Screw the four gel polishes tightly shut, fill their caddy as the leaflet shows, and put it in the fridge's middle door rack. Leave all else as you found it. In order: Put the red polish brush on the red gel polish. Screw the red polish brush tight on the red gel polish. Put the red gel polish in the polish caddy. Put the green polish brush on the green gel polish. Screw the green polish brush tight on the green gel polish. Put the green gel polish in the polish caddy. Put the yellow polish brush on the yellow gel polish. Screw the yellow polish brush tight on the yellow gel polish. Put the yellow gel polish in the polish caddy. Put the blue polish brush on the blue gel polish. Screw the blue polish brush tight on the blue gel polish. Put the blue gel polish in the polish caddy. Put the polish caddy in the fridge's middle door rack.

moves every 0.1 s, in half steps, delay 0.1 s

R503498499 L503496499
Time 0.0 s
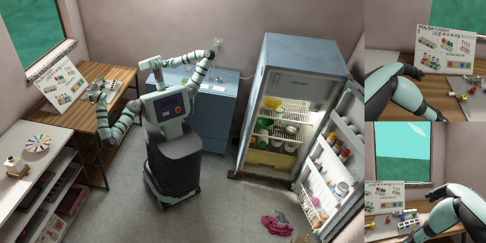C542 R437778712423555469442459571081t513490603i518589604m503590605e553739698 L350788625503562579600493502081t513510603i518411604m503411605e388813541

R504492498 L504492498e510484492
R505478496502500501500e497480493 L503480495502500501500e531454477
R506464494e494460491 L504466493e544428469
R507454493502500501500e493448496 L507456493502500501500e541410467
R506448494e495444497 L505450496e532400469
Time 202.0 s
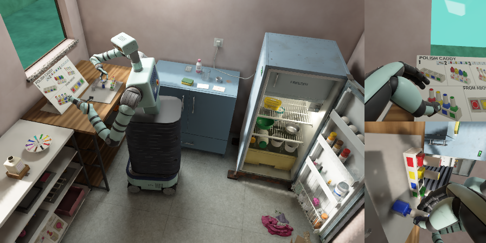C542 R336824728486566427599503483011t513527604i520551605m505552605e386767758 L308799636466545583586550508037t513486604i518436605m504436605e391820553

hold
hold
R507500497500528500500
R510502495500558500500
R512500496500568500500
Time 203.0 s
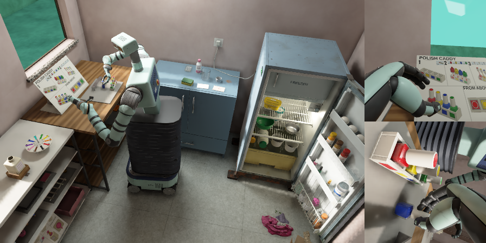C542 R337826727441567456562503421011t511527604i520550605m505552605e414766769 L309799636466545583586550508037t513486604i518436605m504436605e391820553

R506496494500540500500t504514496m500494498
R502490497
R499472497
R501448496499498502500
R501430479498490506500
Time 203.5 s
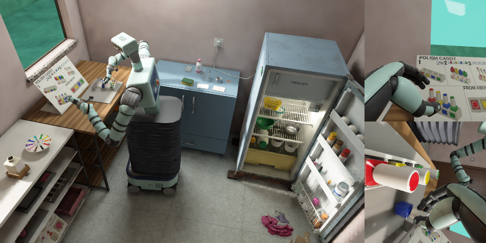C542 R337823727430567476535502406011t513528605i520550605m505552605e422760771 L308800636466545583586550508037t513486604i518436605m504436605e391820553

R498424456497480512500
R488436430496466521500
R484450411494454524500
R481456401494448527500
R482458400493448529500
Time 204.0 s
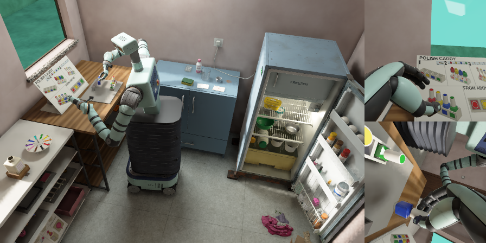C542 R335806711430556456557506418011t513528605i520551605m505552605e417759770 L309799636466545583586550509037t513486604i518436605m504436605e391820553

R483456398493448529500
R483456398493450529500
R481456397494450527500
R480456399494450527500
R480456399493450529500
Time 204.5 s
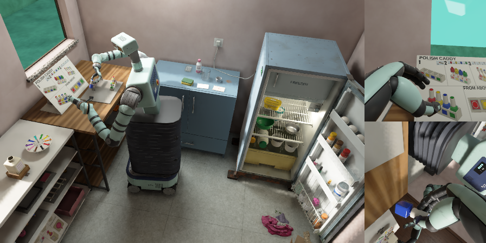C542 R329794682449535422586522454011t513528605i520551605m505552605e394771761 L308799636466545583586550509037t513486604i518436605m504436605e391820553

R480456399493450529500t500512496
R478456398494450527500
R478456398494452527500
R481460401495454526500
R483466413496460524500
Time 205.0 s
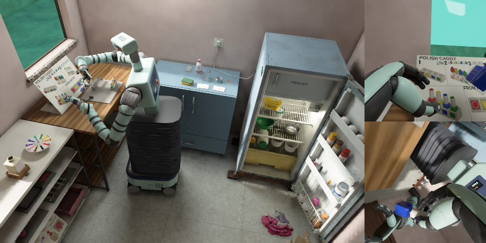C542 R324782653486520403589545497011t513528604i520551605m505552605e367770739 L308799636466545583586550509037t513486604i518436605m504436605e392820553

R484488437497476515500
R486510462498492506500
R494512484
hold
hold
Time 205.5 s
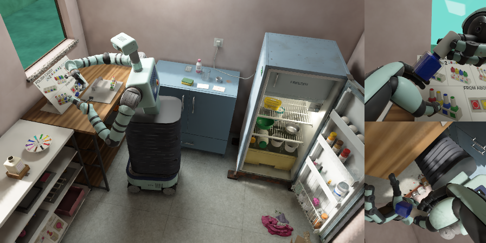C542 R320781638505518402582555514011t513528604i520551605m505552605e357765722 L308799635466545583586550509037t513486604i518436605m504436605e392820553

hold
hold
hold
R502498501
R502498504
hold
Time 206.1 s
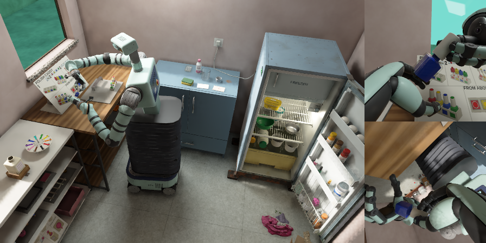C542 R320781638504518402582555513011t513528604i520551605m505552605e357765722 L308799635466545583586550509037t513486604i518436605m504436605e392820553

hold
hold
R501498498495506497500
R501500498491512492500
R501502498489518488500
R499504497487522484500
